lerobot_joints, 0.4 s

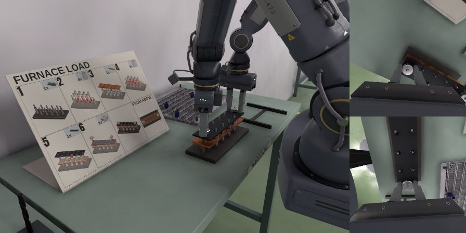R joints -40 35 -29 122 -6 32 114, 363 -123 87, 0 0 -100, 100 -7 0, 29. L joints -9 37 15 116 -42 44 -104, 383 82 87, 0 0 -100, 33 -95 0, 30. Torso joints 572. Base. Camera 100 716 418, 47 -79 -39, -86 -51 -1
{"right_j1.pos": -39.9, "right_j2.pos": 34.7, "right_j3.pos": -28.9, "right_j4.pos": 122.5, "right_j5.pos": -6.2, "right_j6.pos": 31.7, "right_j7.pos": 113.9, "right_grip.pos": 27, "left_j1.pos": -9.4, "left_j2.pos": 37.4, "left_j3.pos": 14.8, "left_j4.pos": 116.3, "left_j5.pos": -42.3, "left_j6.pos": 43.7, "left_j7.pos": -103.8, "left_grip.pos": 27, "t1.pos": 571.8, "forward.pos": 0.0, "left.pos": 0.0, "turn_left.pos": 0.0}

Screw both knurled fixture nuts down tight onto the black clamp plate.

{"right_j1.pos": -48.5, "right_j2.pos": 38.4, "right_j3.pos": -40.1, "right_j4.pos": 122.3, "right_j5.pos": 8.5, "right_j6.pos": 31.8, "right_j7.pos": 144.7, "right_grip.pos": 0, "left_j1.pos": -3.3, "left_j2.pos": 38.8, "left_j3.pos": 22.6, "left_j4.pos": 116.2, "left_j5.pos": -47.5, "left_j6.pos": 47.1, "left_j7.pos": -141.0, "left_grip.pos": 0, "t1.pos": 571.7, "forward.pos": 0.0, "left.pos": -0.1, "turn_left.pos": 0.0}
